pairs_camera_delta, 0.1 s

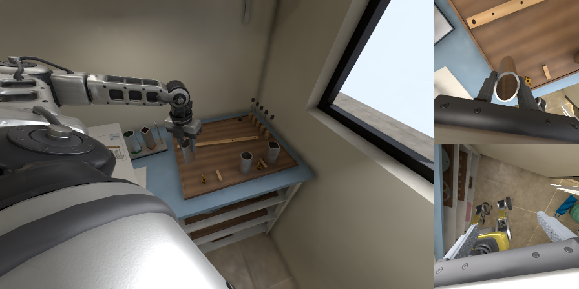R 293 145 42, 0 72 69, 73 47 -49, 110. L -111 8 582, 1 72 69, 93 25 -27, 36. Base. Head 43 44. Camera 540, 0 -72 -69

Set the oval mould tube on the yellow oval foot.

R: position x=+0 y=+0 z=+0 | L: position x=-42 y=-26 z=-13 rotation rx=-0.5 ry=-3.6 rz=-3.4 grip=-12 | base forward=+0 left=+0 turn_left=+0.0
